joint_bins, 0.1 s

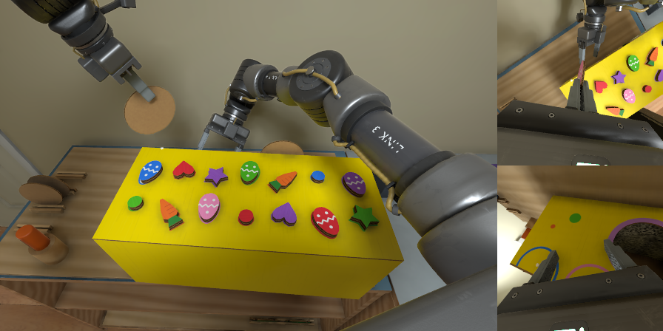R joints 92 5 -133 39 -36 80 -13, 617 -82 178, -45 60 -66, -33 -80 -50, 86. L joints 124 12 -111 80 -55 33 -78, 611 34 414, 16 -36 -92, -92 -39 0, 3. Torso joints 756. Base. Head -18 47. Camera 127 -25 672, 65 -21 -73, -31 -95 0

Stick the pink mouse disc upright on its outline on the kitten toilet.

128 127 127 126 129 130 128 199 124 112 121 112 136 145 103 0 128 128 128 128 128 128
